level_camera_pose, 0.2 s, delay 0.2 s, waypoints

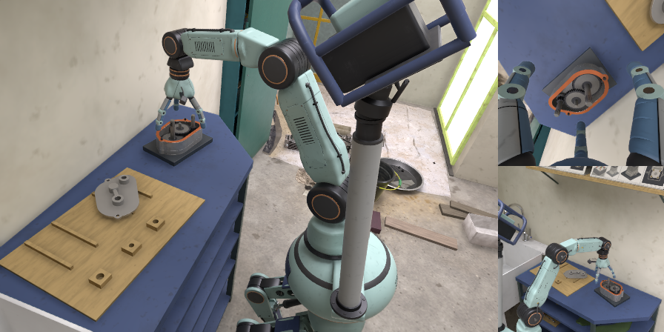R -165 589 1036, -1 100 1, -97 -1 23, 142, tips 0 -82 146, 71 41 147, -71 41 146. Base. Camera 1607, 7 59 81, 99 -11 0
R459647509499600501403499523142t500500500i500500500m500500500 B500500500

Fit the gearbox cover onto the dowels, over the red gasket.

R455647504483598511403481518115t500517501i483491501m517489501
